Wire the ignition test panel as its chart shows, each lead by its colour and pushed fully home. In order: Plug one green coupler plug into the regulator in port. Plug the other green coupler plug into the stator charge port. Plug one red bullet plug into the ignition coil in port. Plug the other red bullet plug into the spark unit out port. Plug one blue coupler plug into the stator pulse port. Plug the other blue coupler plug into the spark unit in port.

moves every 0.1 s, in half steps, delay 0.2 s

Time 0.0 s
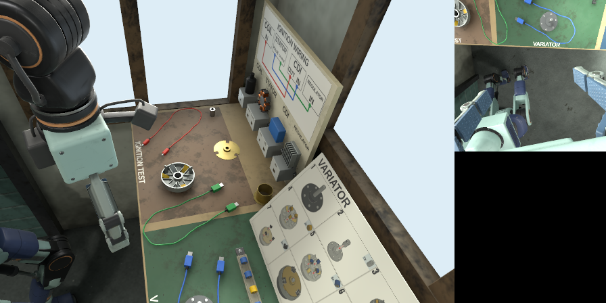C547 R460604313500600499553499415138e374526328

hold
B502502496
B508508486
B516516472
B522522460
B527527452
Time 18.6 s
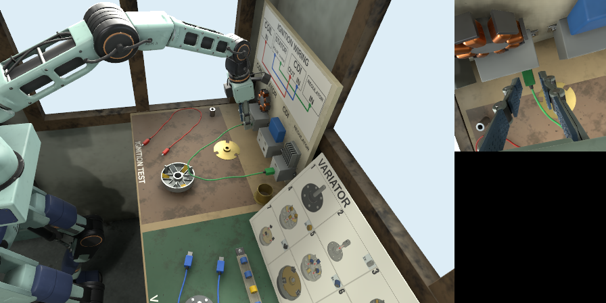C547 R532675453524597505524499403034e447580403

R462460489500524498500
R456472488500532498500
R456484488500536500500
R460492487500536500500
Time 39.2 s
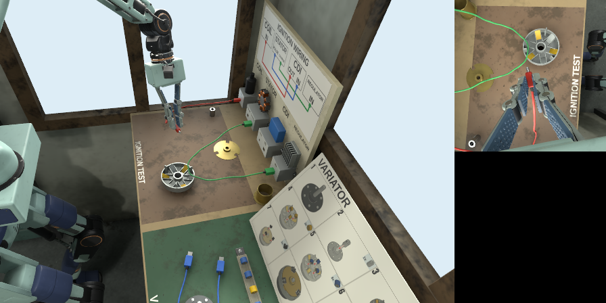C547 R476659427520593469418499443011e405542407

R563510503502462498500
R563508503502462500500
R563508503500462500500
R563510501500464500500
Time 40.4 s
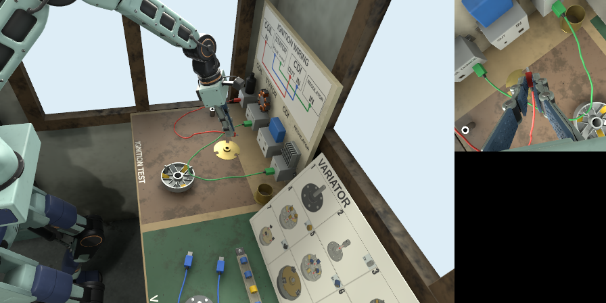C547 R518665428537593494490498401011e428552397

R546538508502466500500
R540532511502474498500
R536518509502484498500
R521508507
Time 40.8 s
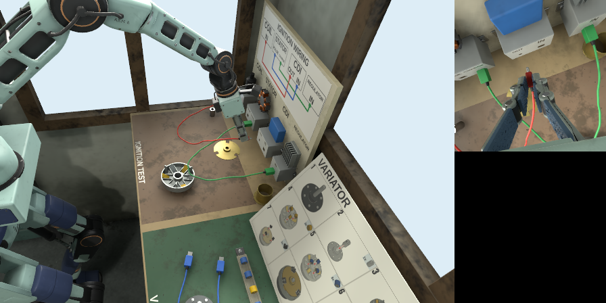C547 R529672430536593505517498401011e439560391

R506502501500498500500
hold
hold
hold
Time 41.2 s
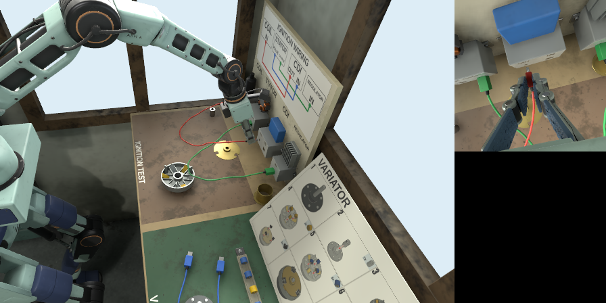C547 R534675431536593508524499403011e443564389

R502504502
R502506502
R502504502
R504500501
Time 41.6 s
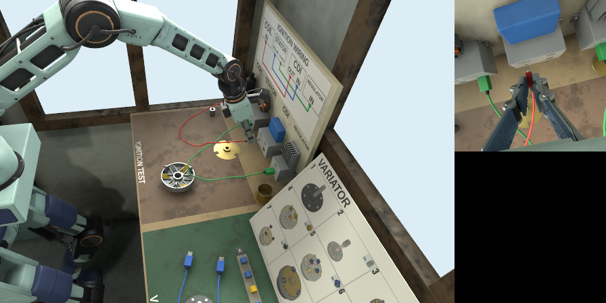C547 R534675431536593508524499403011e443564389

R510500501
R515500504
R521500505
R527500506
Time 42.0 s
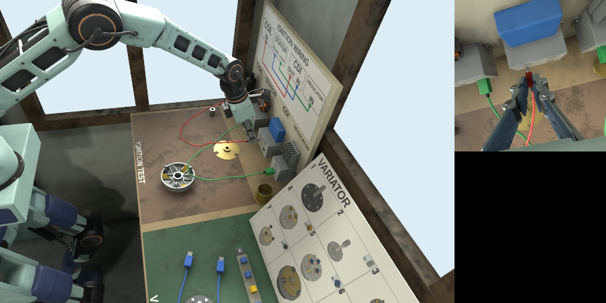C547 R536675432536593508524499403011e444566389

hold
R519502503
hold
R512500502501500496500
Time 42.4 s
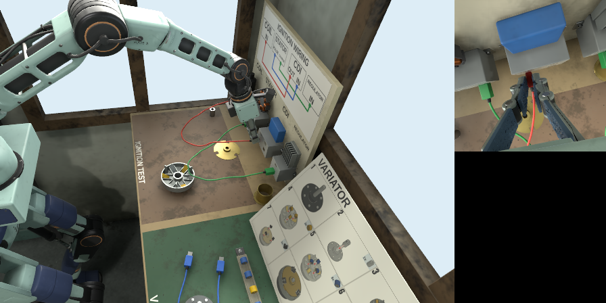C547 R538675432535593507524498403011e446569390

hold
hold
R504500499
R496500499
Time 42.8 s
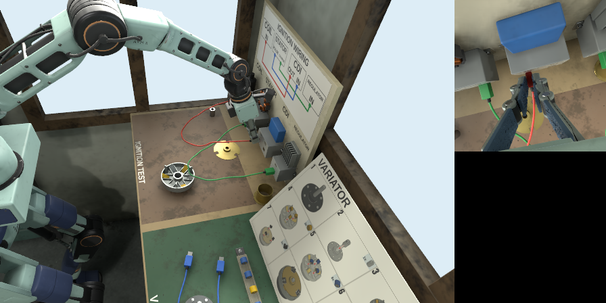C547 R538675432536593507524498403011e446569390

R494500499
hold
hold
R496500499500500502523
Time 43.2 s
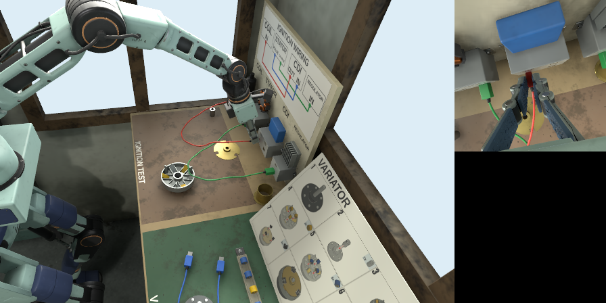C547 R538675432537592508524499403011e445567390

hold
hold
hold
hold
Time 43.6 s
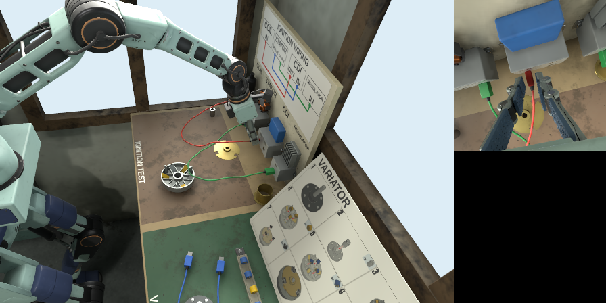C547 R537675432537593508524499403029e445567389

hold
R494488497500498500500
R483466492500496500500
R470448474500492498500
R460446445500484498500
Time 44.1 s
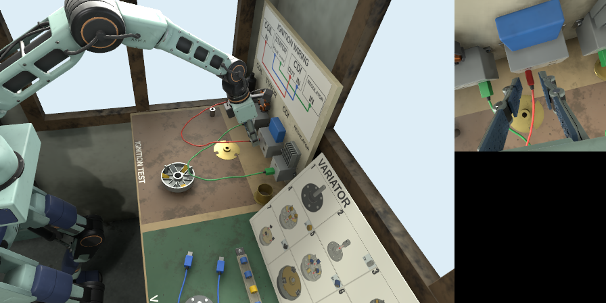C547 R537674432537593508525499403034e445566389

R457456423502478498500
R457468409502474498500
R461480405502470498500
R462484402502470500500
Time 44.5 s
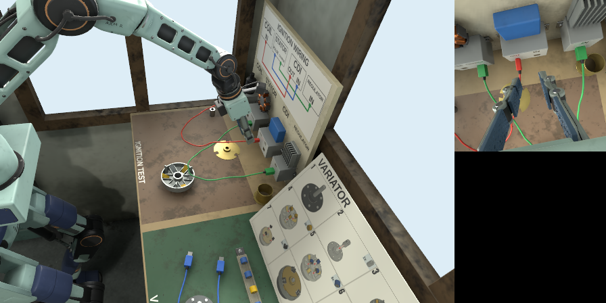C547 R529664421538592513535499406034e437553378

R462488400502470500500e472484385
R462492398502470498500e469492381
R462496398504470497500e466502386
R460500401504470499500e464512388
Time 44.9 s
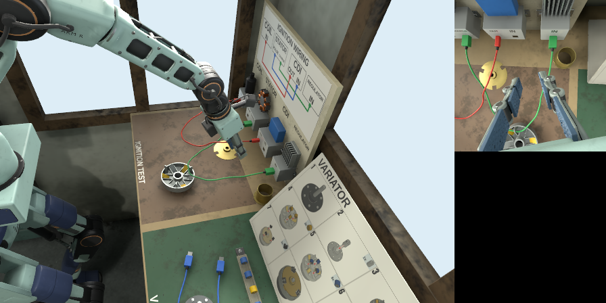C547 R520660400535591522555498416034e430546355

R460504399504470499500e462520388
R462504398504472499500e461526392
R462506400504472499500e458532399
R460506403502470500500e457536407
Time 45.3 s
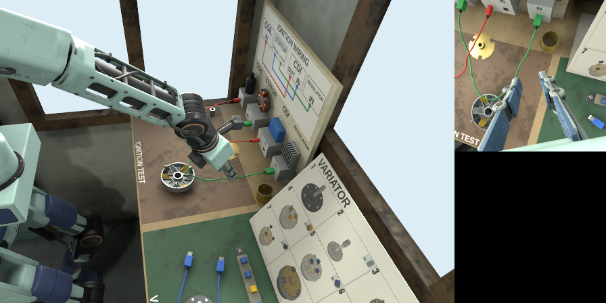C547 R511660378531590531572499431034e422547331

R460506403502470500500
R460508401504472499500
R463514404504470499500
R465526410504468499500
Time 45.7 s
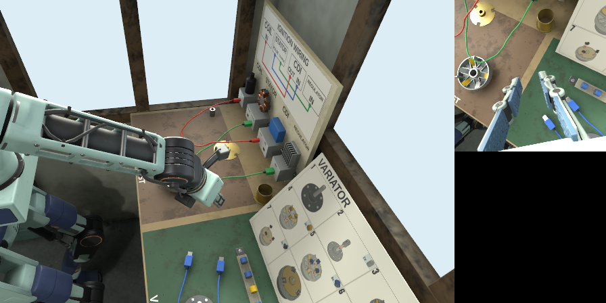C547 R502661356524589539586499448034e412554310

R469544424504468499500
R476564441504468499500
R485568464502472500500
R494562485500478500500
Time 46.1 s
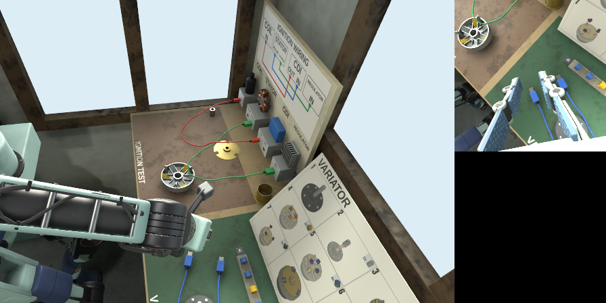C547 R494667337515587547595500470034e406567296

R500542498500488500500
R500520500
hold
hold
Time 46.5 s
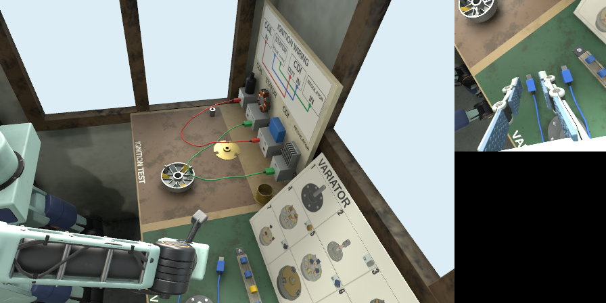C547 R492679332507586550599500486034e410579291

hold
R495514497
R491530493
R491542491
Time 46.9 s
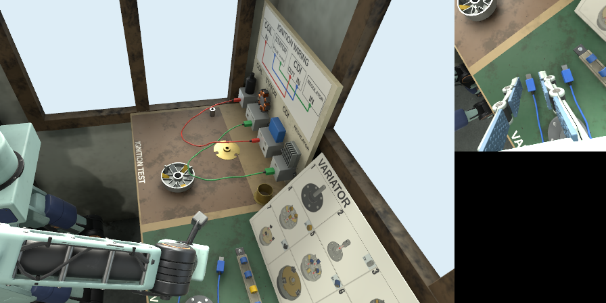C547 R492680332507586550599500486034e410579291

R493546493
R497540496498502498500
R500530500
R500516500500500500500
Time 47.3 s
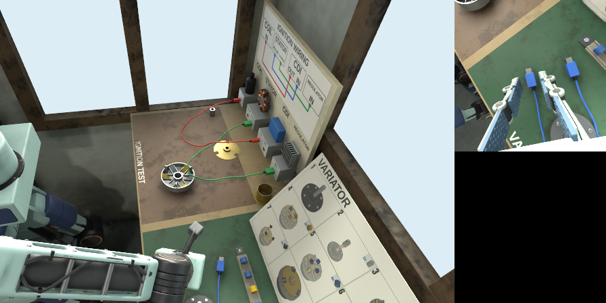C547 R490688330507586550599500486034e410583289

hold
R500500498
hold
hold
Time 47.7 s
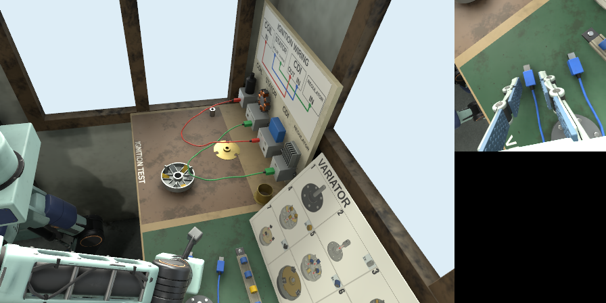C547 R490692330507587550599500486034e411585289

hold
R500504502
R501506504500498500500
R501504504
hold
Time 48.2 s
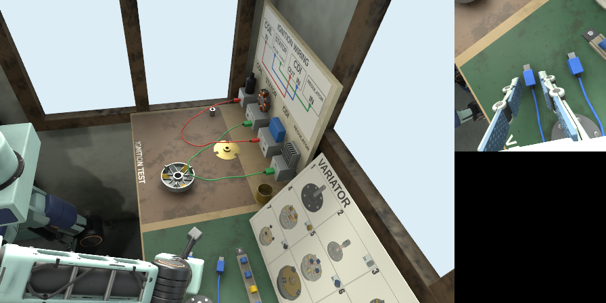C547 R490692330507587549599500486034e411585289

hold
R500500500500500500466
hold
hold
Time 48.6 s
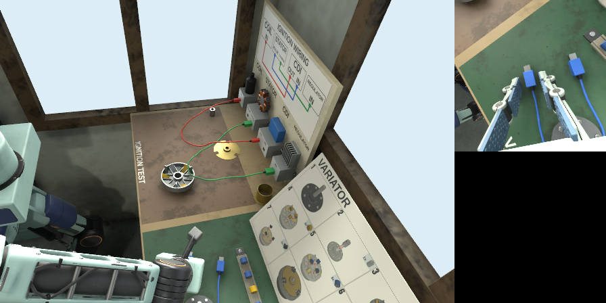C547 R490693331507587550599500486034e412586289

hold
hold
hold
R500486500500502500500
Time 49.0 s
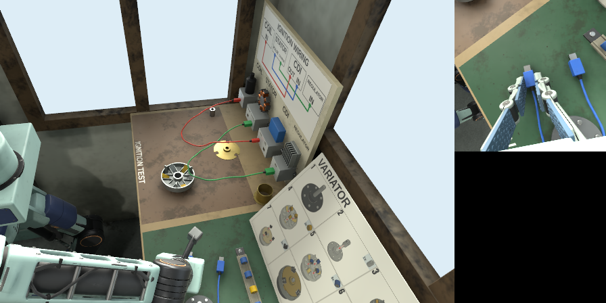C547 R490693331507587550599500486017e412586289

R500460500
R506432499500504500500
R516414498500508500500e484456512
R528404498500510502500e488456518
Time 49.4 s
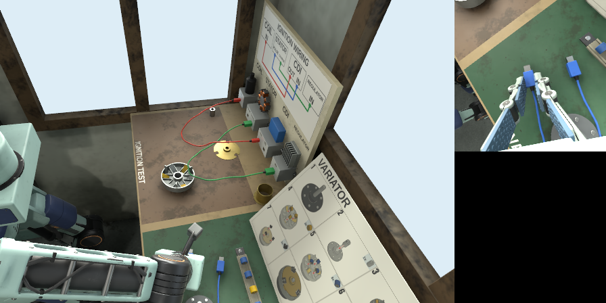C547 R490687330508587549599499485017e410583289

R538400497500512502500e497458523
R544400496500514500500
R544400496502514500500
R544402496502514500500
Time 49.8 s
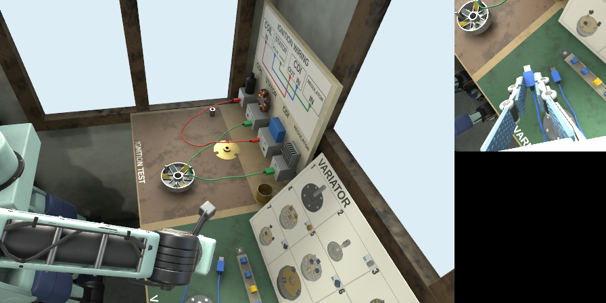C547 R497666330512587548597500476017e408573293

R544404496500514500500
R546400496500514500500
R544400496500514500500
R544402498500514500500
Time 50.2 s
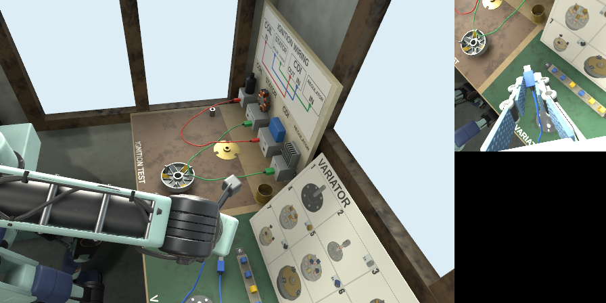C547 R507644329517587546594500466017e409565299

R545402502502514500500
R541406517502516498500
R536416541500518498500e511472535
R528434569500520500500
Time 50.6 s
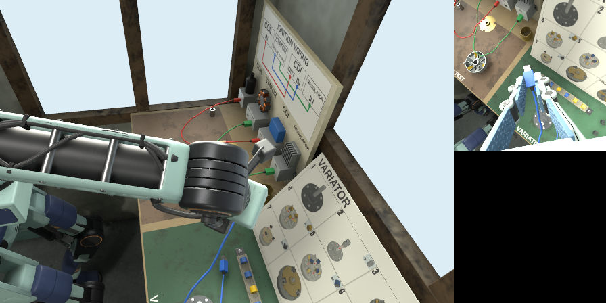C547 R516622329522587545590500456017e414559307

R517460591500518500500
R506482604500516500500
R499494607500516500500
R495500610500514500500
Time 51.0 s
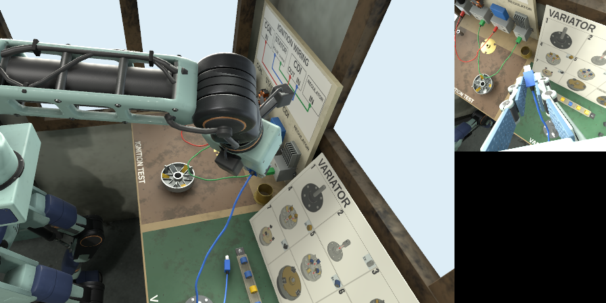C547 R522610345528587541583500444017e415552316

R495502608500514500500
R495502610502514500500
R495502610502514500500e499476549
R495502608500514500500e501480550
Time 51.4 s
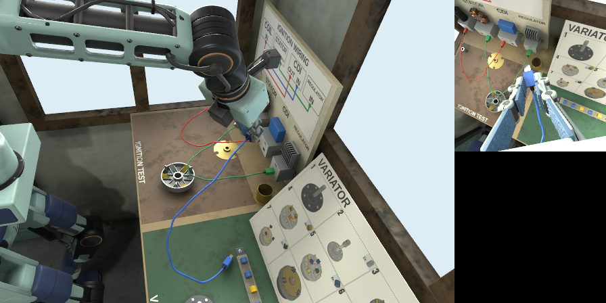C547 R521610369533587537576500435017e412543327

R496500605500514498500
R497500607500514498500
R495502610500512500500
R497504607500514500500
